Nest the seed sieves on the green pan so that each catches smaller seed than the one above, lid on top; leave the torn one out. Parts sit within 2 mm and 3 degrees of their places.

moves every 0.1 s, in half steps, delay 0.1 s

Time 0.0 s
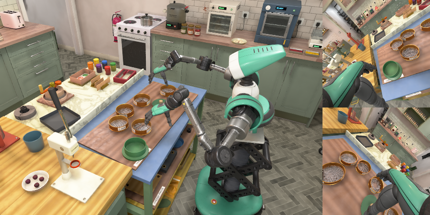C535 R498693597499600500404499527096t515488623i521606624m504606625r487607622l472604602e579678643 L501689486500600501596500472096t515512623i521394624m504394625r487393622l472396602e568699438

hold
B501502504
B503507516
B505514532
B508521548
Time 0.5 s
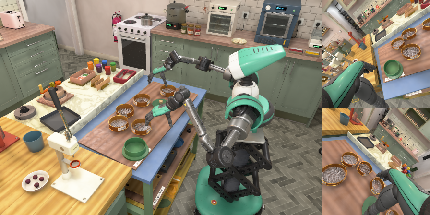C535 R494693589499600500403499523096t515488623i521606624m504606625r487607622l472604602e573678639 L502689479500600500597500477096t515512623i521394624m504394625r487393622l472396602e571699433

B510527560
B511531569
B511533573
B511533573
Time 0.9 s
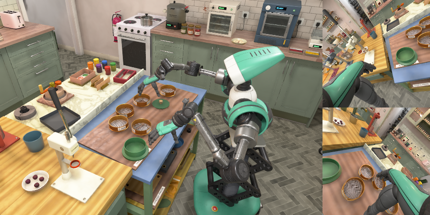C535 R481693549499600500400499504096t515488623i521606624m504606625r487607622l472604602e550678614 L509689443500600501600500495096t515512623i521394624m504394625r487393622l472396602e587699412

L504498501 B511531569
B509527561
B508521550
B506515535
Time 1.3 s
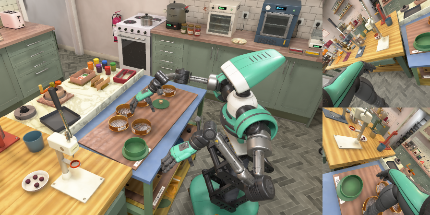C535 R476693510499600501401499486096t515488623i521606624m504606625r487607622l472604602e532678587 L523690411500600501599500513096t515512623i521394624m504394625r487393622l472396602e605699395

B503508519
hold
hold
hold
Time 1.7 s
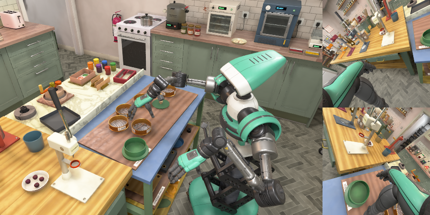C535 R476693504499600500402499483096t515488623i521606624m504606625r487607622l472604602e530678582 L527689406500600501599500517096t515512623i521394624m504394625r487393622l472396602e609699392

hold
hold
hold
R502498501
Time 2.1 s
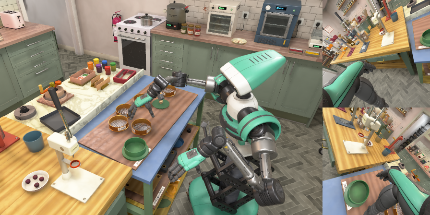C535 R476693504499600500401499483096t515488623i521606624m504606625r487607622l472604602e530678582 L527689406500600501599500517096t515512623i521394624m504394625r487393622l472396602e609699392

hold
hold
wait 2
Rt500496499i500505498m500502499r500501500
Rt500488495i500514493m500509495r500506497l500502498
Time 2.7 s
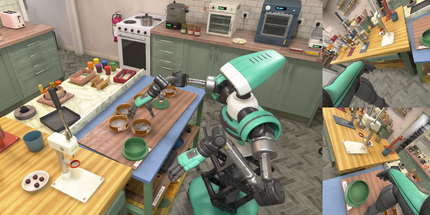C535 R477693504499600500401499483096t515488623i521606624m504606625r487607622l472604602e530678582 L527689406500600501599500517096t515512623i521394624m504394625r487393622l472396602e609699392

Rt499482489i500517489m500513491r500514492l499509494
Rt499481487i500515489m500520486r500516489l499513490
Rt504487488i500512489r500516488l497518483
Rt504493493i500508492m500510492l498513487
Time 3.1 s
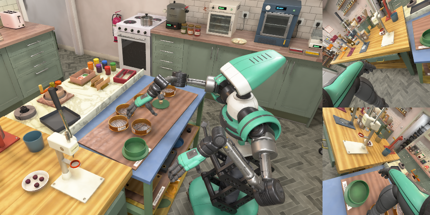C535 R477693504499600500401499483096t514467611i521624613m504624613r487622612l471614595e530678582 L527689406500600501599500517096t515512623i521394624m504394625r487393622l472396602e609699392

Rt501498497r500506494
Rt497500499r500503497l499504495
R497502503
R486514519
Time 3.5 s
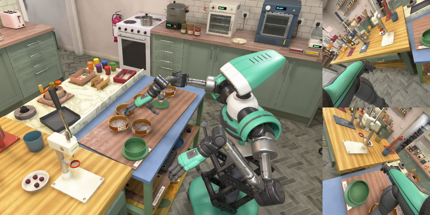C535 R477693504499600500401499483096t516464607i521630607m504631608r487630605l469624585e530678582 L527689406500600501599500517096t515512623i521394624m504394625r487393622l472396602e609699392

R470526539
R455540558500498500500
R445548570
R442552573498498499500
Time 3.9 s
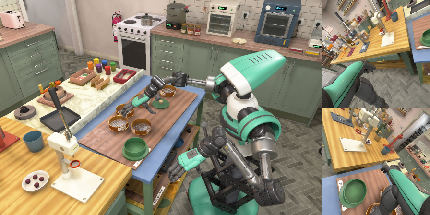C535 R470699513499600501402499482096t515464606i521630607m504631608r487631605l469624584e531683589 L527689406500600501599500517096t515512623i521394624m504394625r487393622l472396602e609699392

R444552574498498499500
R444554574500498500500
R444554574500498500500
R443554571500498500500
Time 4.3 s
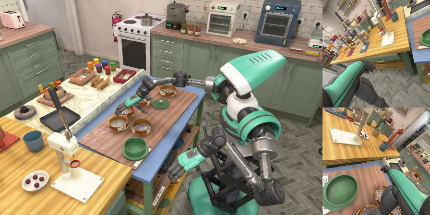C535 R458711528500600500402500480096t515464606i521630607m504631608r487631605l469624584e534688597 L527689406500600501599500517096t515512623i521394624m504394625r487393622l472396602e609699392

R443552571
R445554572499498502500
R445556572
R445556572500498500500
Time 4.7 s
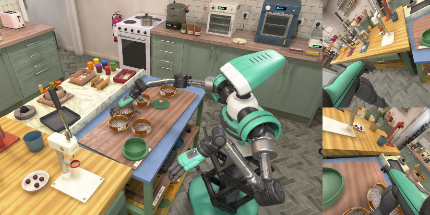C535 R446722543500600500402500479096t515464606i521630607m504631608r487631605l469624584e535692600 L527689406500600501599500517096t515512623i521394624m504394625r487393622l472396602e609699392

R446554568500498500500
R452550559
R462544547499498502500
R474536532
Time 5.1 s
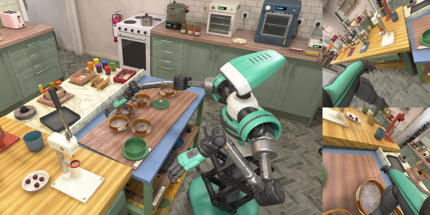C535 R435733557500600500403500477096t515464606i521630607m504631608r487631605l469624584e534694598 L527689407500600501599500517096t515512623i521394624m504394625r487393622l472396602e609699392

R484524518
R493512509
hold
hold
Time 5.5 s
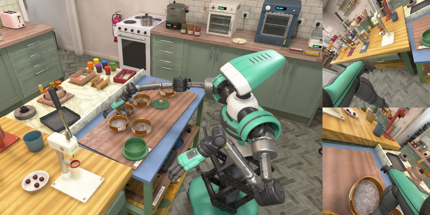C535 R432738560500600500403500477096t515464606i521630607m504631608r487631605l469624584e534695596 L527689407500600501599500517096t515512623i521394624m504394625r487393622l472396602e609699392

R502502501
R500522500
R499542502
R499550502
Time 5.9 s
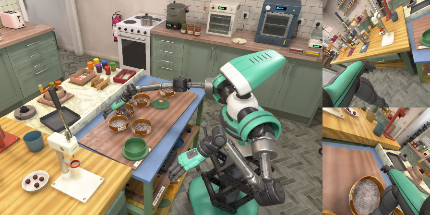C535 R432742561500600500403500477096t515464606i521630607m504631608r487631605l469624584e534697596 L527689406500600501599500517096t515512623i521394624m504394625r487393622l472396602e609699392

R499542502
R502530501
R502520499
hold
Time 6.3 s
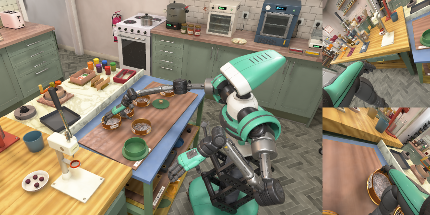C535 R432749561500600500403500477096t515464606i521630607m504631608r487631605l469624584e535699596 L527689407500600501599500517096t515512623i521394624m504394625r487393622l472396602e609699392

hold
hold
R500486500
R500470500
R500452500
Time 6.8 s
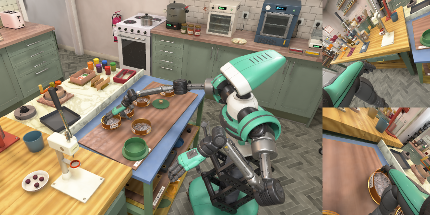C535 R432748561500600500403500477096t515464606i521630607m504631608r487631605l469624585e535699596 L527689407500600501599500517096t515512623i521394624m504394625r487393622l472396602e609699392

R500448500
R500462500
hold
hold
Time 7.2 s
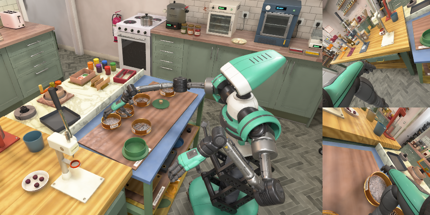C535 R432740561500600500403500477096t515464606i521630607m504631608r487631605l469624584e534696596 L527689406500600501599500517096t515512623i521394624m504394625r487393622l472396602e609699392

R499500502
hold
hold
hold
hold
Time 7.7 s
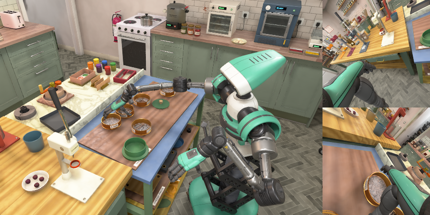C535 R432740561500600500403500477096t515464606i521630607m504631608r487631605l469624584e534696596 L527689406500600501599500517096t515512623i521394624m504394625r487393622l472396602e609699392

hold
B502504500
R502498501 B509513500
B518527500
B525538500
B529544500
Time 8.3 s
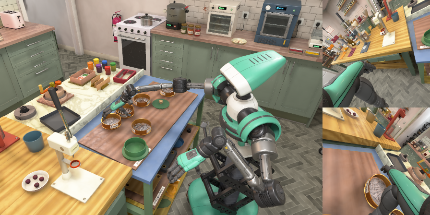C535 R429739555499600499403499477096t515464606i521630607m504631608r487631605l469624584e530696586 L524688400500600500599500517096t515512623i521394624m504394625r487393622l472396602e604699382

B528543500
B523536500
B514523499
hold
